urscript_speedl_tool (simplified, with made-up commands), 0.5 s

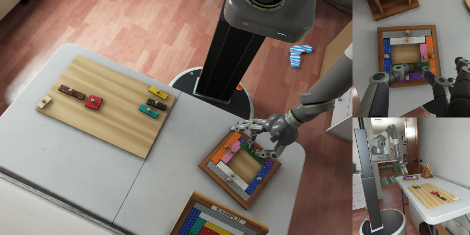R 395 914 314, -37 89 -27, -64 -3 77, 9, tips 0 -17 176, 30 111 167, 0 16 178, -30 111 168. Camera 1015, 9 90 42, 99 -10 0

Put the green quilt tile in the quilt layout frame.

speedl(in_tool([-0.032, -0.020, 0.029, -0.01, 0.00, 0.00]), a=5)
rq_move(255)
set_thumb([0.000, 0.000, 0.000])
set_index([0.000, 0.000, 0.000])
set_middle([0.000, 0.000, 0.000])
set_ring([0.000, 0.000, 0.000])
